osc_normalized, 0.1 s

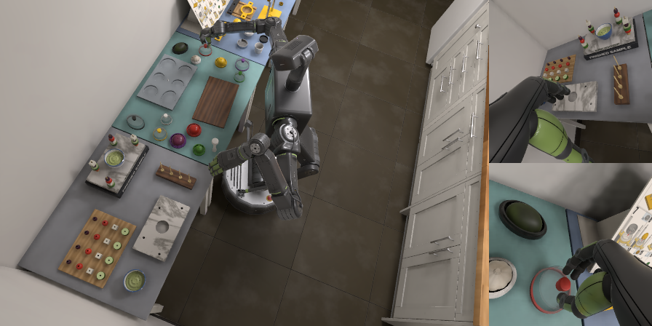R 432 -576 64, 0 1 -100, 64 -76 -1, 27, tips 15 25 124, 24 68 125, 6 68 125, -10 40 66, -21 39 59. L 291 367 387, 0 -1 -100, -98 -19 0, 96, tips 15 12 123, 21 -106 124, 4 -106 125, -13 -107 122, -28 -104 102. Base. Camera 354 901 1593, -10 -41 -91, -99 -2 12

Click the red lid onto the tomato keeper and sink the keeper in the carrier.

[0.000, 0.003, -0.013, 0.000, 0.000, 0.000, 0.43, 0.000, 0.000, 0.000, 0.000, 0.000, 0.000, 0.000, 0.000, 0.000, 0.000, 0.000, 0.000, 0.000, 0.000, 0.000, 0.000, 0.000, 0.000, 0.000, 0.000, 0.000, -1.00, 0.000, 0.000, 0.000, 0.000, 0.000, 0.000, 0.000, 0.000, 0.000, 0.000, 0.000, 0.000, 0.000, 0.000, 0.000, 0.000, 0.000, 0.000]
